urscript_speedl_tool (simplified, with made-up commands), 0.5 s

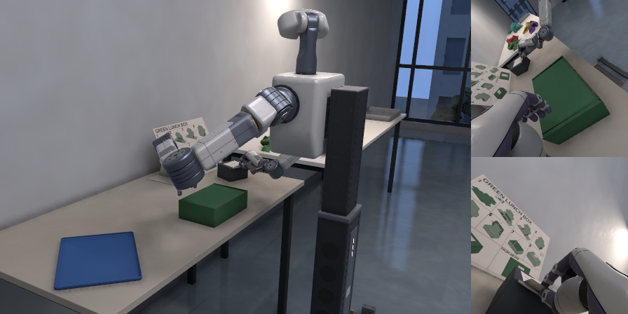R 51 639 2222, -51 58 64, -36 -82 45, 0, tips 17 41 123, 21 51 125, 6 45 63, -10 42 56, -22 41 51. L -168 577 1656, 2 100 5, -48 5 -88, 75, tips 15 -2 124, 21 -92 125, 4 -92 126, -12 -92 122, -28 -94 107. Base. Camera 1509, 1 26 97, 100 -3 0

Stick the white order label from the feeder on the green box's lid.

right: speedl(in_tool([-0.001, 0.079, -0.107, 0.00, 0.00, 0.00]), a=5)
right: rq_move(255)
right: set_thumb([0.005, 0.001, -0.001])
right: set_index([0.000, 0.000, 0.000])
right: set_middle([0.000, 0.000, 0.000])
right: set_ring([0.000, 0.000, 0.000])
right: set_little([0.000, 0.000, 0.000])
left: speedl(in_tool([0.000, 0.000, 0.000, 0.00, 0.00, 0.00]), a=5)
left: rq_move(55)
left: set_thumb([0.000, 0.000, 0.000])
left: set_index([0.000, 0.000, 0.000])
left: set_middle([0.000, 0.000, 0.000])
left: set_ring([0.000, 0.000, 0.000])
left: set_little([0.000, 0.000, 0.000])
set_base([0.000, 0.000, 0.000])
